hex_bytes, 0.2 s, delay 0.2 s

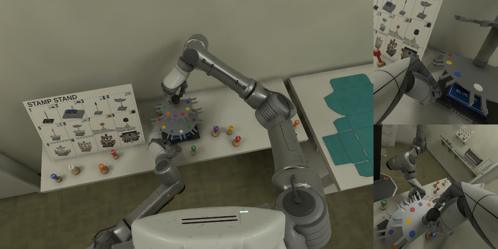R -43 903 564, 0 100 0, -80 0 -61, 20, tips 15 26 134, 16 77 136, 7 47 80, -11 43 71. L -92 1112 463, 34 76 56, 86 0 -51, 0, tips 18 -44 133, 18 -54 135, 7 -48 70, -11 -45 62. Base. Camera 1144, 0 90 44, 100 0 0

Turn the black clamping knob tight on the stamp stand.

8008008007FB802D81FE480281F7F58077DD7EC7FC8017F08008017EA800800800800800800FFD8007FF80C800800800800800800800800800801801803
